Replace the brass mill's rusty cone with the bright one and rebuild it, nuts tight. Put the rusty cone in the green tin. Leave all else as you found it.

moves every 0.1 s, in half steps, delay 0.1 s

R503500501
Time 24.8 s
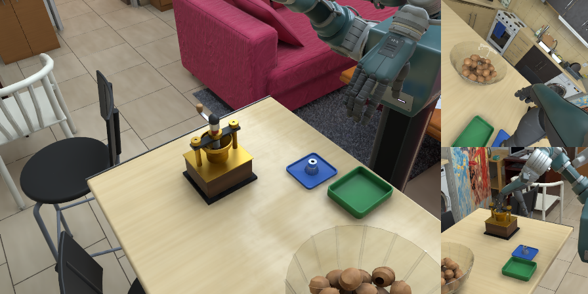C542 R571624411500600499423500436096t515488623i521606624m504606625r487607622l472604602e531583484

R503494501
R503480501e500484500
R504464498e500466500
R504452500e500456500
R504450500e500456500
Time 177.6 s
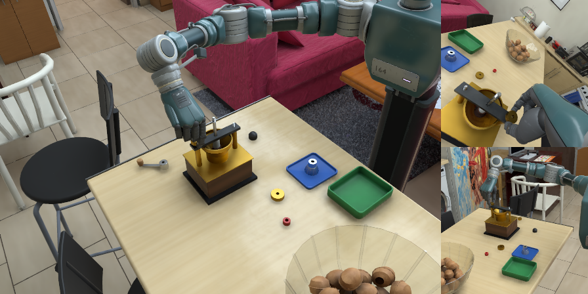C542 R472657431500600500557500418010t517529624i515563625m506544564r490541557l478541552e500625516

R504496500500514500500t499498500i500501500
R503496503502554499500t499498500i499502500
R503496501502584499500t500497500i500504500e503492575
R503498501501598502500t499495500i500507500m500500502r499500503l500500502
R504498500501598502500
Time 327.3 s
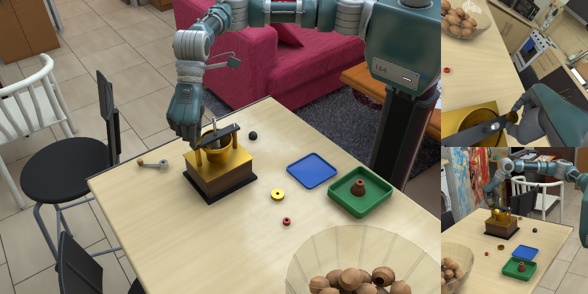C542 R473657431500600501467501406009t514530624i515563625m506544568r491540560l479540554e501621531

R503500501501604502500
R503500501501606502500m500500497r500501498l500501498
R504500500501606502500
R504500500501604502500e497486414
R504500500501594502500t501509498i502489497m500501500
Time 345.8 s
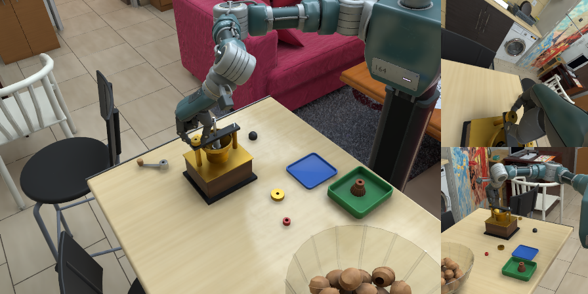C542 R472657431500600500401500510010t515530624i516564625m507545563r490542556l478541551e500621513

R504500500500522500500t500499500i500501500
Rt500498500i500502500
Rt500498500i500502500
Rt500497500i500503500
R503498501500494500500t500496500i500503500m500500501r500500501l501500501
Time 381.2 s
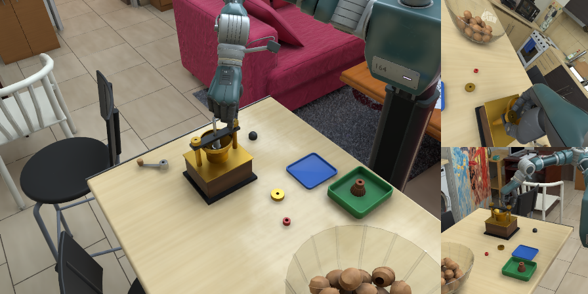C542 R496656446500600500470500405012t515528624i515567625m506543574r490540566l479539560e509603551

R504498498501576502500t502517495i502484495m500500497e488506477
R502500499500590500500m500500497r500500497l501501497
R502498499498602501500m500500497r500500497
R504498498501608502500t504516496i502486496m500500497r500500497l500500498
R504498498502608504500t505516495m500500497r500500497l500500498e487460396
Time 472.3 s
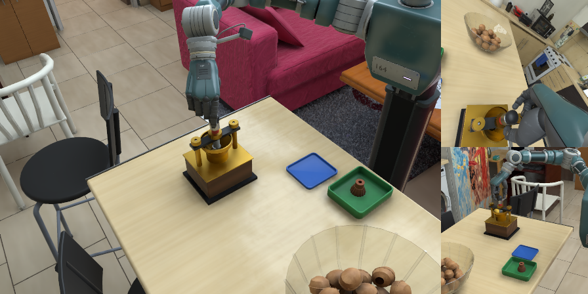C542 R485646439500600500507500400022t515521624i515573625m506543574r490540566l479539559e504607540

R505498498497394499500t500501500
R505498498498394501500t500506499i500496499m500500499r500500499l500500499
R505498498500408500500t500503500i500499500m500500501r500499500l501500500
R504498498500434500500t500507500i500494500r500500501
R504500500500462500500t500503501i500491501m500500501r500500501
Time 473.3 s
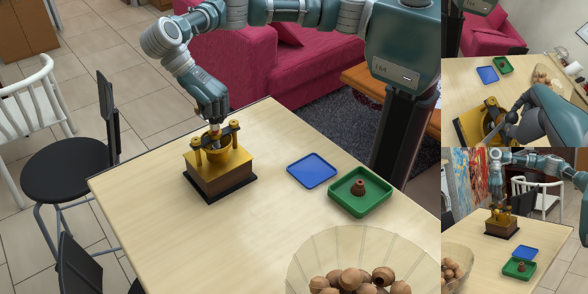C542 R485646438500600500588500452012t515528625i515564626m506543574r490540566l479539560e500613515

Rt502517495i503483494m500500497r500500497
Rt501518495i503482494m500500497r500500497l501500497
Rm500500497r500500497
Rm500500497r500500497l501501498
Rm500500497r500500497l500500498
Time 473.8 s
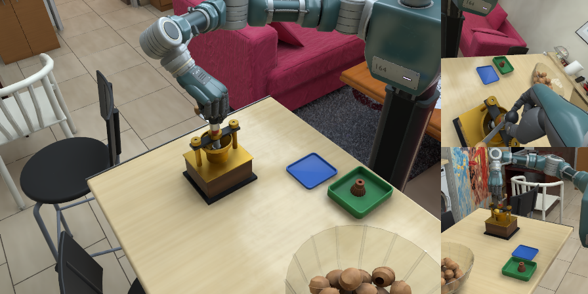C542 R484646438500600500587500452010t515529624i515564625m506544569r490540561l479539555e500613515

hold
R503500501500502500500m500500497r500501497l500500498
R503500501500514500500
R503500501500532500500m500500497l500501499e500498529
R503500501501564502500
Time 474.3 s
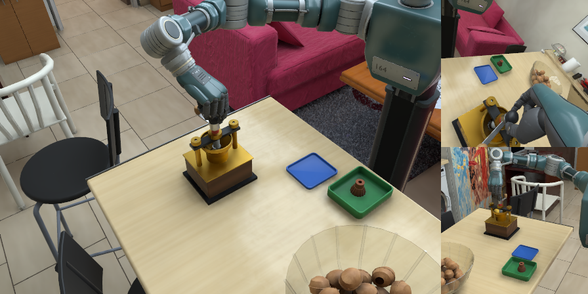C542 R484646439500600500584500446010t514529624i515564625m506544565r490541557l479540552e500613517

R502500499501592502500t503517495m500501498r500501499l500501499
R500500500501606502500e514488586
R500500500500608500500
R501500502498604501500r499501499l500501499
R501500502499598503500
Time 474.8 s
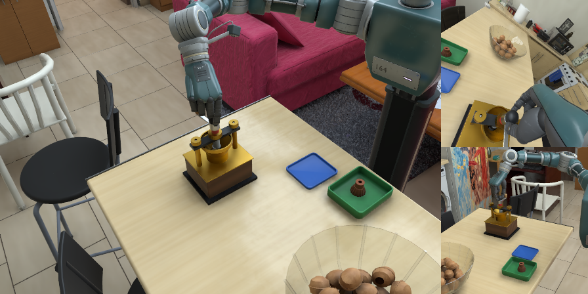C542 R485646438501600501515501401010t514529624i515564625m506545563r490542557l478541551e503611536

R501500502501596502500
R501500502501596502500e507470506
R503500501501596502500
R503500501501600502500
R503500501501604502500
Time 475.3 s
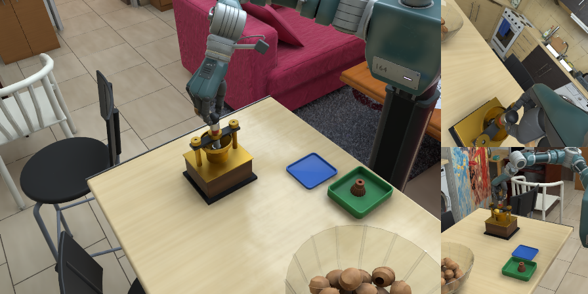C542 R485646438501600500434500425010t515529624i515564625m506545563r490542556l478542551e505605540

R503500501501606502500e494460424
R503500501501608502500
R503498501501610502500
R504500500501608502500e503476398
R504500500501606502500e519452400
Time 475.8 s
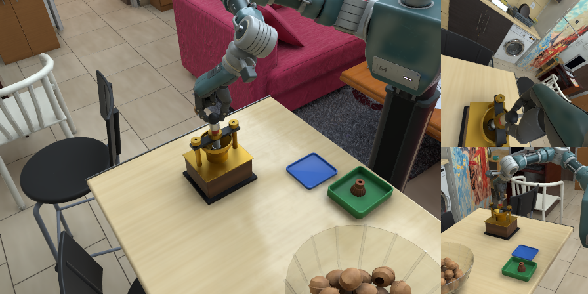C542 R484647438500600499401500512010t515529624i515563625m506545563r490542556l478542551e504596521

R504498500501594502500t501511497i501490497e533436411
R504498500501570502500t500502500i500498500e533444433
R503498501500538500500t501499500i500501500
R503498501500500500500t501498500i500501500
R503498501500462500500t501498500i500502500
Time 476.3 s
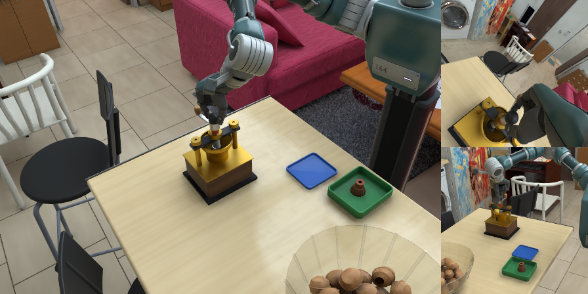C542 R485647439500600500426500567013t514527625i515565626m506545563r490542556l478542551e510585503

R503498501500428500500t500498500i500503500e495496557
R503500501499406498500t500494500i500507500m500499503r500499502l500499502
R503500501500394500500t500494500m500499507r500499503l500499503
R502500499500392500500t500496500m500499508r500498507l501498506e492528600
R502498499500390500500t500500499m500500506l501500504
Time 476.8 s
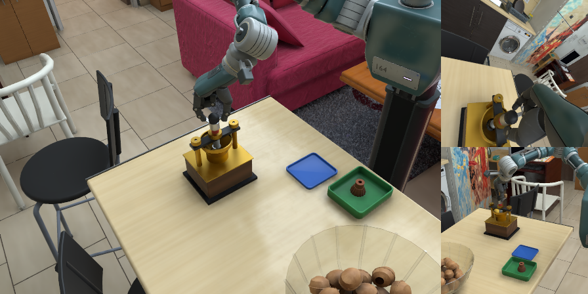C542 R484647439500600500400500499022t515521625i515572626m506543568r490541558l478541553e508586519

R504498498499392498500t500501500m500500505l500500502
R502498499499396498500t500501500m500500502r500500502l500500502e499544577
R502500499497400499500m500500502r500500502
R502498499497406499500r500500502
R502498499497410499500r500500502l501500501
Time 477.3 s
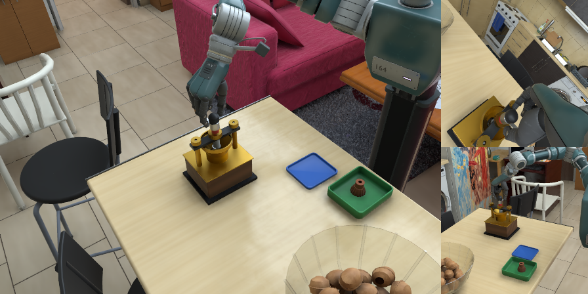C542 R485647439500600501442501419022t515521625i515573626m506543573r490540564l478540558e507596539

R503498497497410499500
R504500498497408499500l500500501e480562485
R504500498498404501500t500502500i500497500l500499501e475570463
R503502501500398500500t500507499i500492499m500500499r500501499l500499500
R504500498500394500500t500504500i500495500m500500501r500501500l501500501
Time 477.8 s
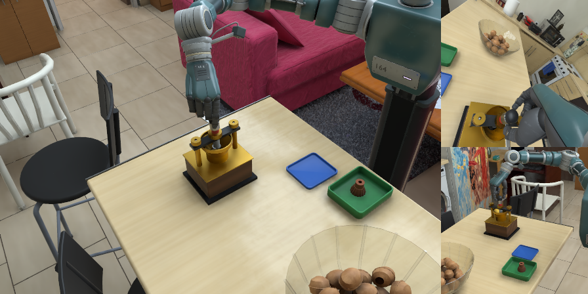C542 R484647439500600500521500402020t515522625i515571626m506543574r490540566l478539559e504609538

R506498499499394498500t500504500i500495500m500500501
R506498499499404498500t500503500i500501500r500500501e490504408
R504498500498428501500t500504500i500501500
R504498500499462503500t500504500
R503500501501500502500t499502499i500496499
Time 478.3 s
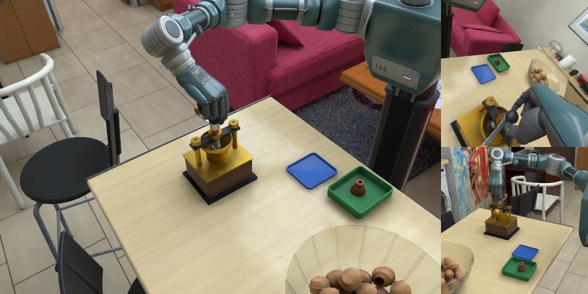C542 R484646438500600499585499447013t516528625i515568626m507543575r490540566l479539560e500613518

R502500499503538501500t500507498i501490498m500500498r500500498l500500498
R503500501503572501500t501513496i502485496m500500497r500500497e505498566
R503498501501596502500t501513496i502486496m500500497l501500497
R503498501499606503500t502515496i502486496m500500497r500500497e516486585
R503498501498606501500i502485495m500500497r500500497l501500498
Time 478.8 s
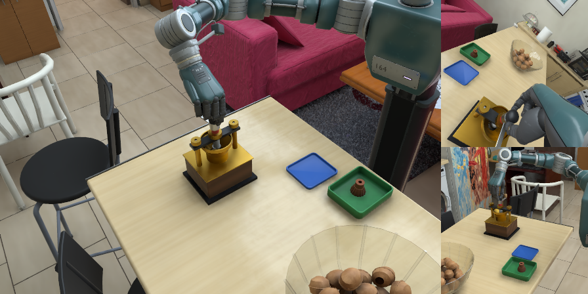C542 R484647439500600501546501411009t514530624i516565625m507543572r490540564l479539557e501612529

R503498501498602501500m500500497r500500497l500500498
R500500500501598502500m500500497r500500497l500500498
R502500499501596502500
R503498501499594503500t503515495m500500497r500501497l500501498e505472502
R503498501499598503500
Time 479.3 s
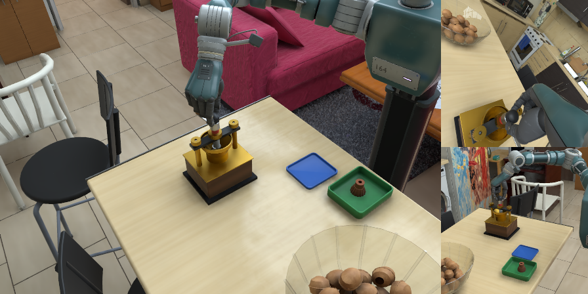C542 R485647439500600501459501409009t515530624i516565625m507543567r490540560l479540554e505608541

R502498499501602502500m500500497r500501498l500501498
R502498499500606500500e494462437
R502498499500608500500m500501498r500501498l500501498
R502498499501608502500
R502498499501608502500e500472402
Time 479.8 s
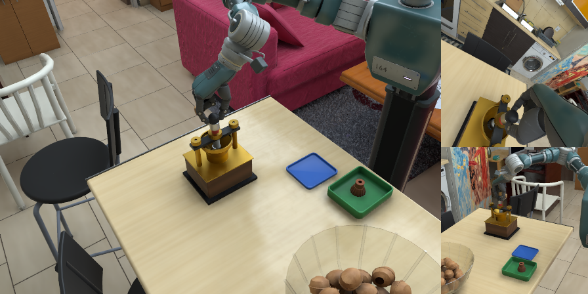C542 R485647439501600500402501479010t516529624i516564625m507544563r490542557l478541551e504598530

R504498500501608502500i501487496m500501499r499501499e506472401
R504498498501606502500e520456401
R504498498501588502500t501507498i501494498e531444416
R503496501501564502500t501500500i501500500m500499501r501499500e529454441
R503496501500526500500t501499500i501500500
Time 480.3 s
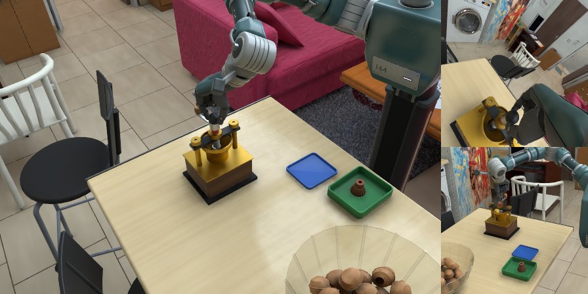C542 R485647438499600500421500562011t514529624i516564625m507545562r490543556l478542551e508588506

R503496501499490498500t501499500i500501500
R503498501499452498500t501498500i500502500
R503500501500420500500t500497500i500503500e492500565
R503500501500400500500t500495500i500505500m500499504r500498502l500500503
R503500501500392500500t499495500i499504500m500500506r499499506l500499503e493518597
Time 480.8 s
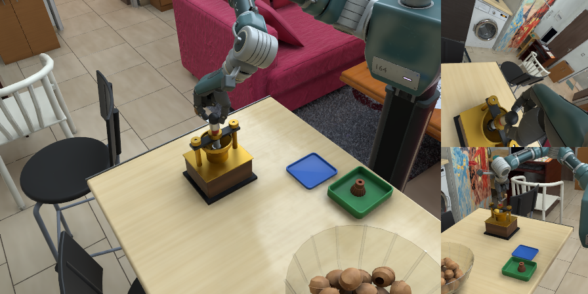C542 R484647439500600500405500532017t515524624i516567625m507544563r491541556l478542551e508585510

R502500499500390500500i499503500m500500506r499499505l501498506
R502500499499390498500t500499500i499502500m499500506l500499503
R503500501499394498500m499500505r500501504e499544586
R503500501499398498500m500500502l500500502
R504498498498402501500m500500502r500501503
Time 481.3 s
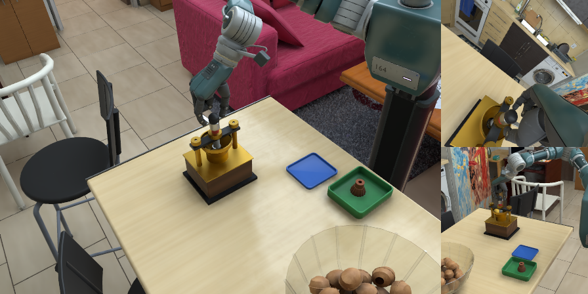C542 R484647439500600501420501440022t515521624i515572625m506543573r490540563l478540556e507593535

R504498498497406499500r500500502
R504500498499410498500l500500501
R503500497499410498500e486546493
R503500497497408499500l501500501e479564477
R504500500497402499500
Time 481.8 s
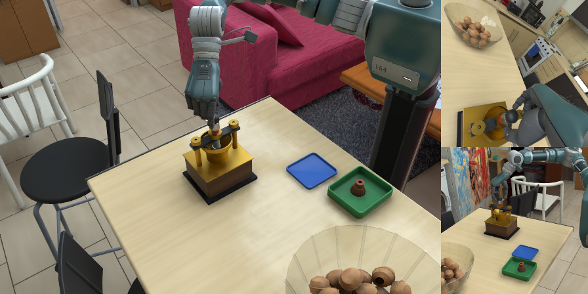C542 R484647439500600501491501400022t515521624i515572625m506543574r490541566l478540558e506604541

R503500501499396498500i500501500l501499501
R504498498500392500500t500501500
R505498498500394500500t501506500i501495500m500500499l500499500
R506498499498412501500t500502500i500498500m500501500
R504498500500436500500t500506500i500494500
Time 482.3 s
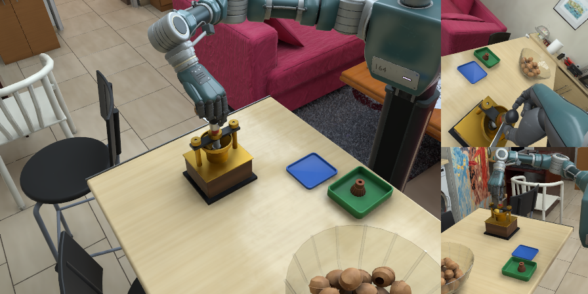C542 R484647438500600500574500433018t515524624i516571625m506543573r490541566l479539559e501613524

R504498500500464500500t500503500i500491500m500500501
R504500500500486500500t500503500
Rt500503500i500496500
Rt500504499i500497499
Rt501510497i502491497m500500497r500500498l500501498
R503500501503510501500t501516496i502484495r500500497l501500497
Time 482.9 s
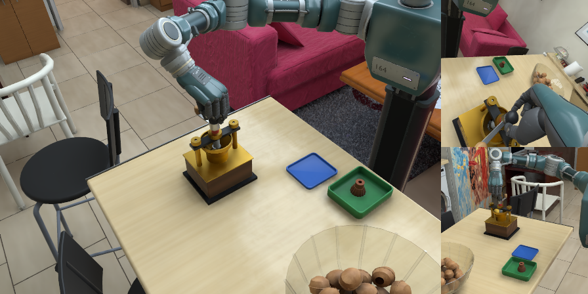C542 R484647439500600499588499452012t515527624i515565626m506543574r490541566l479539559e500614516

R502498499501524502500m500500497r500500497l501501497
R503498501501550502500t501515496i502484495m500500497r500500497l501501498e502496548
R503498501501582502500m500500497r500500497l501500498
R501500502500602500500m500500497r500500497l500500498
R500500500498608501500m500500497r500500497l500500498e517490587
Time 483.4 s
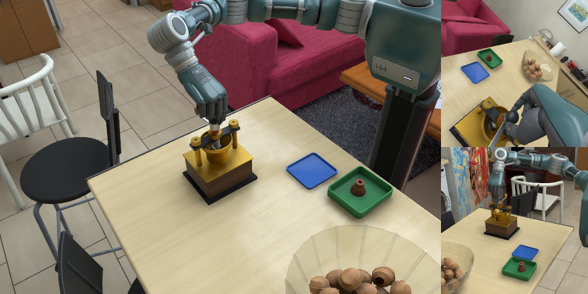C542 R484647439500600501565501424010t514529624i515564625m506544569r490541561l479540555e501613525

R500500500499606503500
R501498502499600503500t503514496m500500497r500501497l500501498
R501500502500598500500e514476531
R500500500501596502500m500500497l500501498
R503498501501596502500
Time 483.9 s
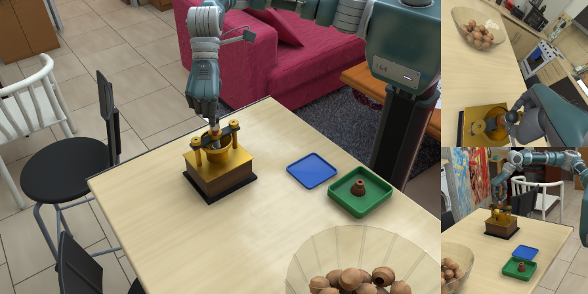C542 R485647439501600500479501402010t515529624i515564625m506544565r490541557l479541552e505609541

R503498501499598503500m500501498r499501499l500501499
R503500501499602503500e495466450
R503498501501606502500
R502498499501608502500
R502498499501610502500e496468403
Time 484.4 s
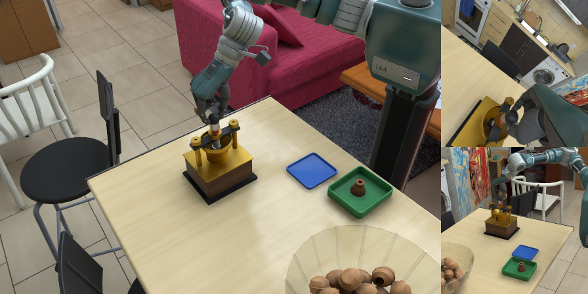C542 R485647439500600500410500456010t516529624i515564625m506545563r490542556l478542551e504601533

R503498501501610502500t500516495r500501500
R504498500501608502500e512460400
R504498500500602500500t501513496i502489496e528438406
R504496500501580502500t502505499i501496499e534436424
R504496500501552502500t502499500i500501500r500499500e526462449
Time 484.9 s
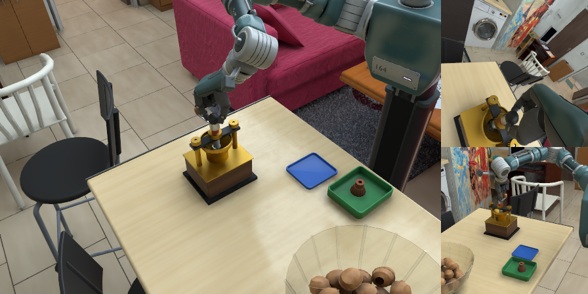C542 R484647438500600500413500549011t514528624i515563625m506545562r490543556l478542551e506590508

R503496501500514500500t502499500i500501500
R503498501500478500500t501498500i499501500
R503500501500440500500t501498500i500502500
R503500501500412500500t500495500i500505500m500500501r500500501l500500501e491502574
R503498501499398498500t499495500i500505500m500499506r500500503l500498504
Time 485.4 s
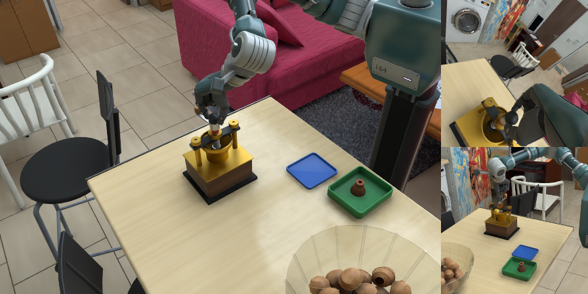C542 R484647438500600500414500551015t516525624i515566625m506545562r490542556l478542551e509585507

R503498501499392498500i500504500m500499508r500499504l500499503e491522598
R502500499500392500500t499499500i500503500m500499507r500499507l501498505
R502500499500392500500m500500506l500500503
R502500499499394498500r500500504l500500503e499546581
R502500499499398498500r500500502l500500502
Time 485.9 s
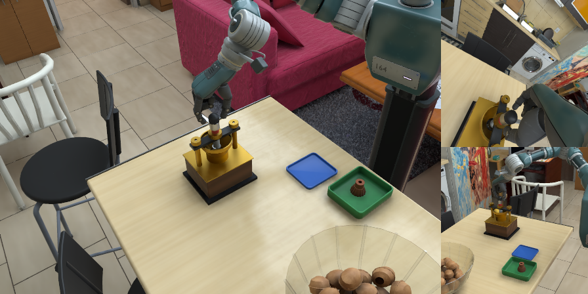C542 R484647439500600501409501459022t515521624i515572625m507543572r490541563l478540556e507591532

R504500498497404499500r500500502
R504500498497410499500
R502498499497412499500m500500501l501500501
R504498498499408498500e484550488
R504500498499406498500t500502500i500499500l501499501e477566469
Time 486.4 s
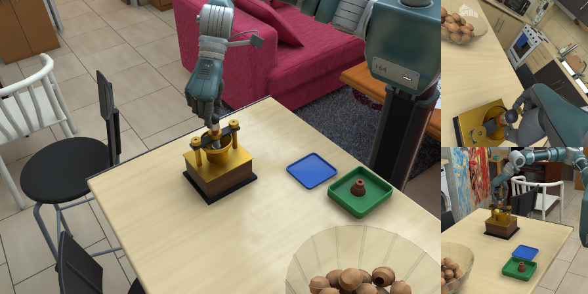C542 R484647439500600501472501404022t515521624i515572625m507543574r490541566l478540558e506601542

R504502498499400498500
R503500501497394499500t501507499i501494499m500500498r500500498l500500499
R504498500498392501500t500503500i500497500m499500500r500499500l500500501
R506500499498398501500t500507500i500493500l500500501
R505498498500418500500t500502501i500493501m500500501r500500501l500500501
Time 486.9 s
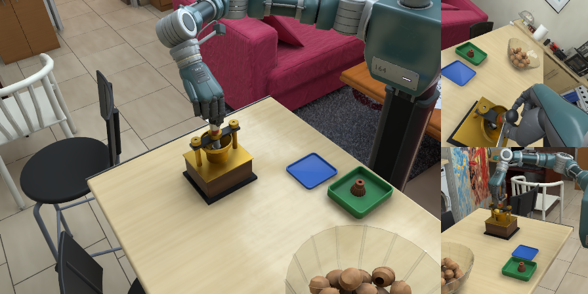C542 R484647439500600500558500419015t516526624i516569625m506543573r490540565l479539559e501613528

R504498500500446500500t500503500i500497500e498496442
R503498501501486502500t500501500
R503500501501524502500t500509498i501494498m500500498r500500498l500500498
R503500501503560501500t500514496i502487496m500500497r500500497l501500497
R503500501503588501500t501516495i502485495m500500497r500500497e508498582
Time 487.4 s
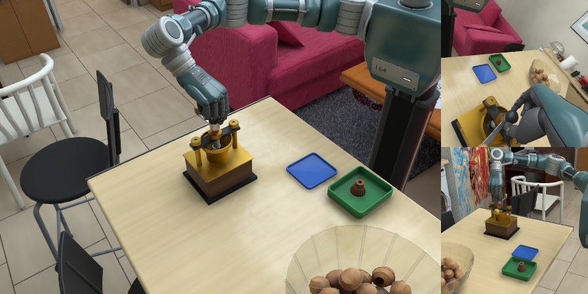C542 R484647438500600500582500442011t516528624i516566625m506543574r490540566l478539559e500613519

R503500501501602502500t502516495i502484495m500500497r500500497l501501497
R503498501499608503500m500500497r500500497
R501498502498604501500m500500497r500500497l500500498e519480562
R500500500498598501500m500500497r500500497l500500498
R502498499499596503500
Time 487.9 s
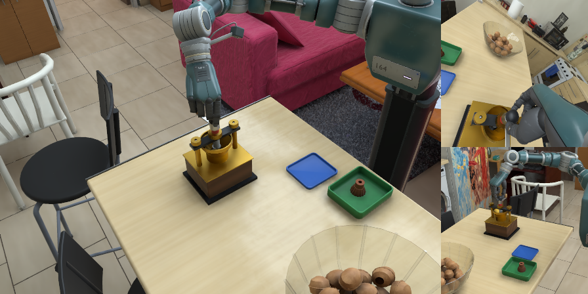C542 R484647439500600501508501400009t514531624i516565625m506543569r490540561l479540555e504610539

R502498499501596502500m500500497r500501497l500501498
R502500499501596502500
R502498499501600502500
R503498501501604502500m500501498r500501499l500501498e494462448
R502498499501608502500
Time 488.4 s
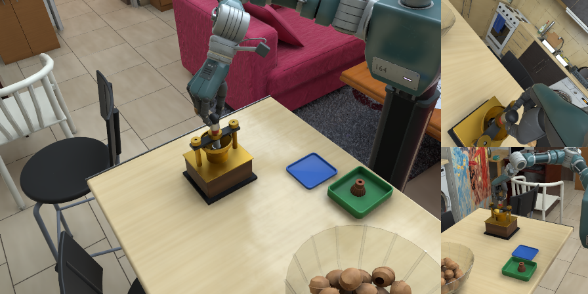C542 R485647439500600500429501430009t515530624i516565625m506543565r490541558l479541553e505604538

R502498499499608503500
R502498499499608503500t502516495m500501499r499501499e499470404
R503498501500608500500
R504498500502608499500e518454398
R503498501502598499500t502511497i500491497e529438408
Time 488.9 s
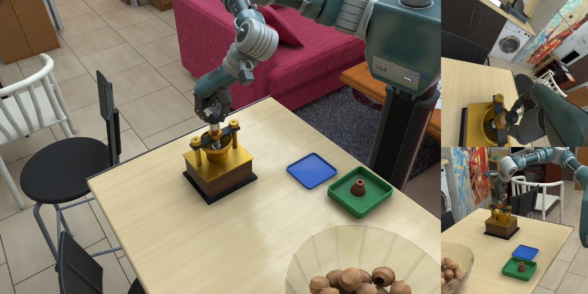C542 R485647439500600499402500519011t515529624i516563625m506545563r490542556l478542551e504595517

R504496500501574502500t501503500i500498500e530448430
R503496501501542502500t500499500i500501500e521468458
R503496501500502500500t500499500i501501500
R503498501500466500500t500499500i500502500
R503500501499432498500t500498500i500503500e496498554
